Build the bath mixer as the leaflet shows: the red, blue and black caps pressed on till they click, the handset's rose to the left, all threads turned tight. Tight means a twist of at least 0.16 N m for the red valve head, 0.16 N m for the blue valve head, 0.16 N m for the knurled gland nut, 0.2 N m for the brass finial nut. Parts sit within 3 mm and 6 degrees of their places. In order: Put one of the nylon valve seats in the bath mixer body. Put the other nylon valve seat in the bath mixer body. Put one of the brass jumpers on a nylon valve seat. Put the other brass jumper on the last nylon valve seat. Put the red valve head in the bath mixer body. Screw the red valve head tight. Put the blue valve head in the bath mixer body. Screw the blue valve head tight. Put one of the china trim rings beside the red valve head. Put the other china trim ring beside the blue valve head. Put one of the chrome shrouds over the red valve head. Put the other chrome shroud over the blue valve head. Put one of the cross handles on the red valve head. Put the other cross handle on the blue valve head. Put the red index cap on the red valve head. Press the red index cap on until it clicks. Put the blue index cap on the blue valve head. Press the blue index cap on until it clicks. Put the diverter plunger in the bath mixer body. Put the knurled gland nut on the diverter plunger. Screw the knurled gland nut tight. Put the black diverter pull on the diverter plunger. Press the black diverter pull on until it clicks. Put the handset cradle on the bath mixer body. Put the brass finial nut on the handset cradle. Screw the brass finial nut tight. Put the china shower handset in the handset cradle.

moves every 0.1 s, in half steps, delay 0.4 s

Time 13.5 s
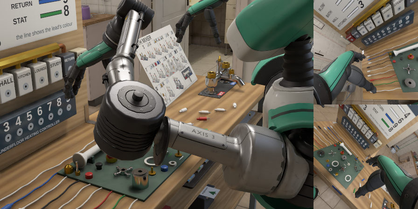C521 R530571563500600500403500523096t515488623i521606624m504606625r487607622l472604602e625566562 L462586484500600499597500477096t515512623i521394624m504394625r487393622l472396602e487566397

hold
R503492499e497504507 L502492501e494514509
R503478499e491500518 L503476499e492530520
R503464499e487488523 L503462499e494532530
R500460500e487478521 L502460501499500502500e500526532
R500468500e490476515 L500472500e504528534
R497486501e491488512 L496490499e504540534
L496502500499500497500e502534522
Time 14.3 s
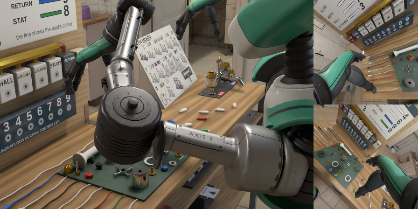C521 R530566563500600500403499523096t515488623i521606624m504606625r487607622l472604602e623566565 L462580484500600500597500477096t515512623i521394624m504394625r487393622l472396602e486570401

Le500516511
R498498499 L500500500500500500500
hold
L503496499
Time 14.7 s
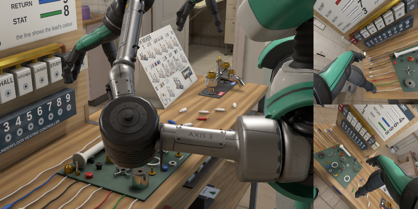C521 R530563563500600500403500523096t515488623i521606624m504606625r487607622l472604602e622563568 L462578484501600499597499477096t515512623i521394624m504394625r487393622l472396602e487577408

R500500500
R495506502497500501500
R484514507495500502500e490514509
R473522509492500503500e481522516
